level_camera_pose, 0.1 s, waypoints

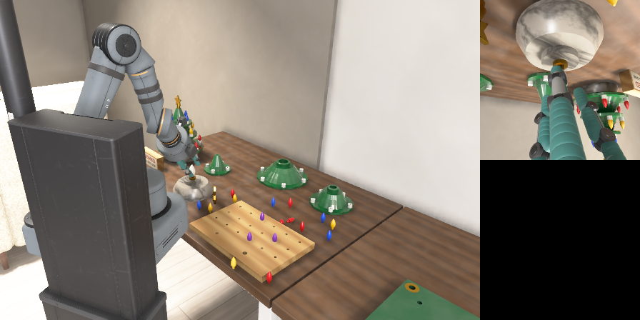R -164 559 1181, 19 76 62, -82 47 -33, 39. Base. Camera 664, 1 41 91, 100 -1 0
R459640545519576562418547467039 B500500500

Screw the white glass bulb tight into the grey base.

R459637546518579558433553448039
